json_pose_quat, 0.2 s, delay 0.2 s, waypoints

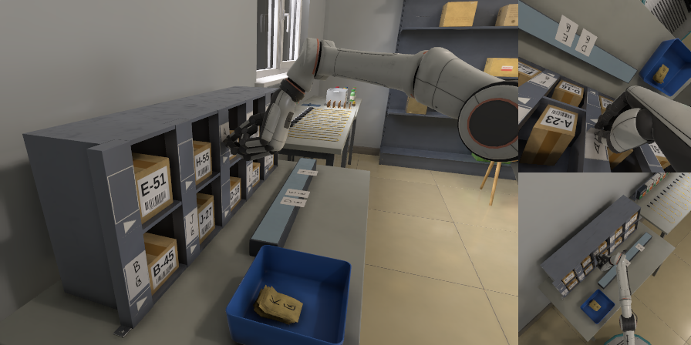R 832 -248 261, 92 19 -33, -37 23 -90, 0, tips 22 56 177, 34 73 178, 9 73 178, -14 57 92, -30 56 83. Base. Camera 357 410 485, 48 -80 -36, -85 -52 1
{"arm": {"position": [0.832, -0.248, 0.261], "rotation": [0.500, -0.546, 0.606, -0.291], "gripper": 0.000, "thumb": [0.022, 0.056, 0.177], "index": [0.034, 0.073, 0.178], "middle": [0.009, 0.073, 0.178], "ring": [-0.014, 0.057, 0.092], "little": [-0.030, 0.056, 0.083]}, "base": [0.000, 0.000, 0.000]}

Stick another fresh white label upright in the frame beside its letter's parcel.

{"arm": {"position": [0.835, -0.247, 0.260], "rotation": [0.504, -0.545, 0.602, -0.294], "thumb": [0.021, 0.056, 0.176], "ring": [-0.014, 0.057, 0.091]}}
